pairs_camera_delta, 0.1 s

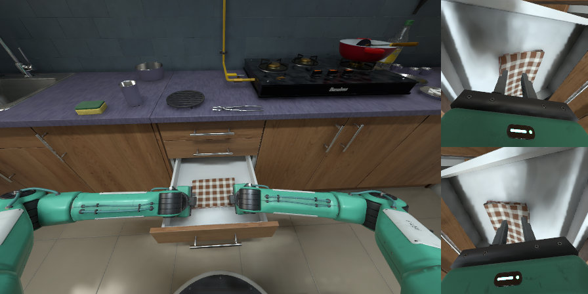R 67 230 705, -13 29 95, 9 96 -28, 30. L -124 236 697, 17 27 95, 0 -96 28, 30. Base. Head 0 42. Camera 1159, 0 -74 -67

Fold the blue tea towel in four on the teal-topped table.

R: position x=+0 y=-21 z=-20 rotation rx=+2.4 ry=+0.0 rz=+0.0 | L: position x=+1 y=-20 z=-21 rotation rx=+2.4 ry=+0.0 rz=+0.0 | base forward=+0 left=+0 turn_left=+0.0
